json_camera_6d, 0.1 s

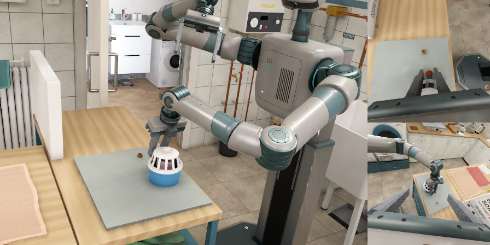R 41 -247 1328, -20 92 -33, -97 -23 -6, 128. L -99 104 1316, -30 69 66, 83 -15 53, 33. Camera 703, 9 -91 -39
{"right": {"position": [0.041, -0.247, 1.328], "rotation": [0.132, -0.308, -0.942, -0.971, -0.230, -0.060], "gripper": 0.128}, "left": {"position": [-0.099, 0.104, 1.316], "rotation": [-0.467, -0.705, 0.534, 0.832, -0.147, 0.534], "gripper": 0.033}}

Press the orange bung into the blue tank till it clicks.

{"right": {"position": [0.041, -0.247, 1.328], "rotation": [0.133, -0.308, -0.942, -0.971, -0.232, -0.061], "gripper": 0.128}, "left": {"position": [-0.099, 0.092, 1.312], "rotation": [-0.467, -0.704, 0.535, 0.832, -0.146, 0.534], "gripper": 0.033}}
